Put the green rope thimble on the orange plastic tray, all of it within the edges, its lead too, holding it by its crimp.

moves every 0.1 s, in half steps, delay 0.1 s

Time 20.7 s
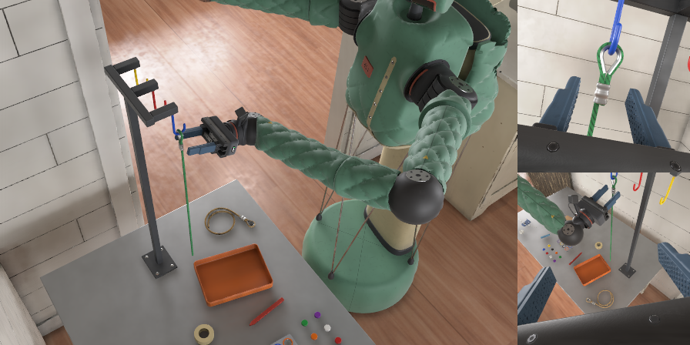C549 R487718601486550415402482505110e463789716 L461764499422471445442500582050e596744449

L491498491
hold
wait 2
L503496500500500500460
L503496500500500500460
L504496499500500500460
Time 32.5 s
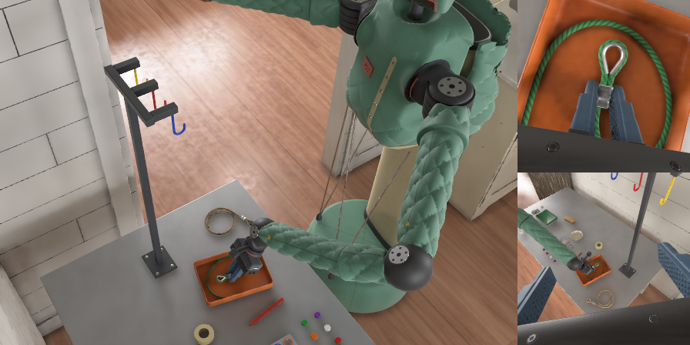C549 R487718601486550415402482505110e463789716 L490913493453585476455500589014e603801441

L503476500
L507460503
L511442505
L519426509
L528420515
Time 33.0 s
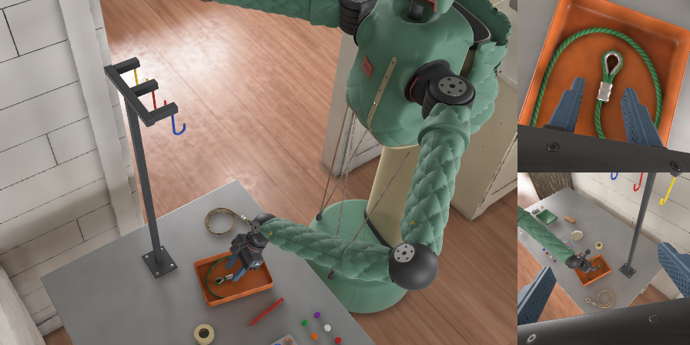C549 R487718600486550415402482505110e463789716 L491905493453585476455500590040e606797440

L534418518e523464491
L538426520e521464492
L538432520e521466492
L535442519
L528460515
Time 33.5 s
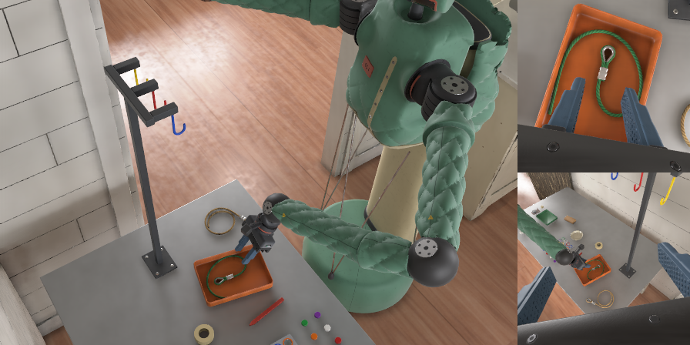C549 R487718601486550415402482505110e463789716 L499886497453585476456500590040e614787437

L517476507
L510488503
L504494502
hold
hold
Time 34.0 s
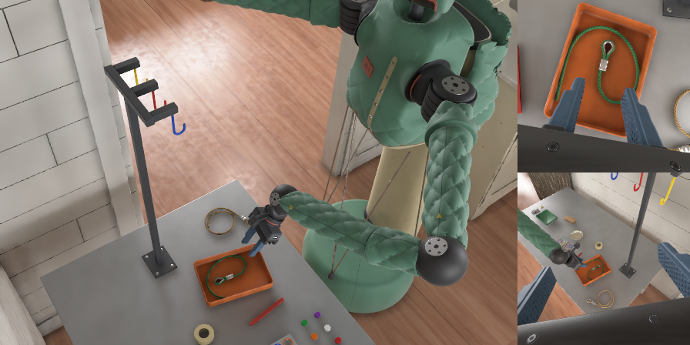C549 R487718600486550415402482505110e463789716 L503880499453585476455500590040e617784436

hold
hold
hold
hold
hold
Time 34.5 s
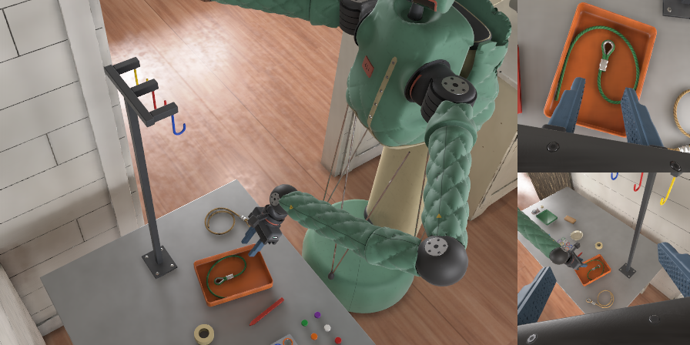C549 R487718600486550415402482505110e463789716 L503880499453585476455500590040e617784436

hold
hold
hold
hold
hold
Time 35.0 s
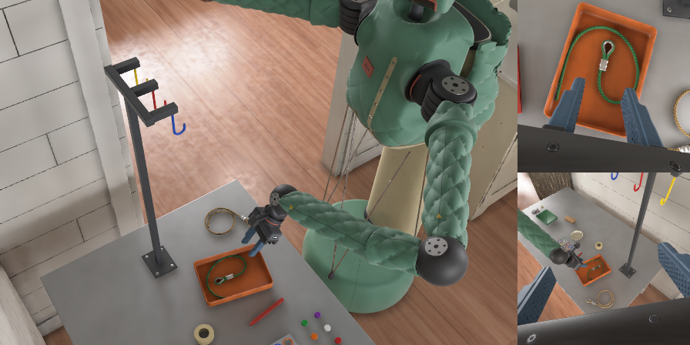C549 R487718600486550415402482505110e463789716 L503880499453585476455500590040e617784436

done
